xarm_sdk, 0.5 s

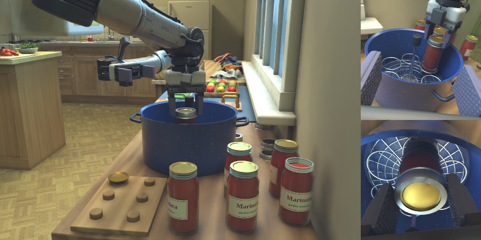R 441 -249 166, 0 0 -100, -95 -31 0, 58. L 273 -53 230, 82 -57 0, -57 -82 0, 86. Base. Camera 535 -1065 378, -13 95 -28, 99 13 0
right.set_servo_cartesian([441.1, -249.3, 165.8, -179.8, -0.2, -71.7])
right.set_gripper_position(521)
left.set_servo_cartesian([272.7, -53.5, 230.4, 106.8, -89.8, 38.8])
left.set_gripper_position(779)
base.move(0.0, 0.0, 0.0)

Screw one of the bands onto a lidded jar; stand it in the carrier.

right.set_servo_cartesian([441.5, -249.5, 147.6, -179.7, 0.3, -71.7])
right.set_gripper_position(426)
left.set_servo_cartesian([273.0, -53.8, 230.5, 103.0, -89.8, 42.5])
base.move(0.0, 0.1, 0.0)
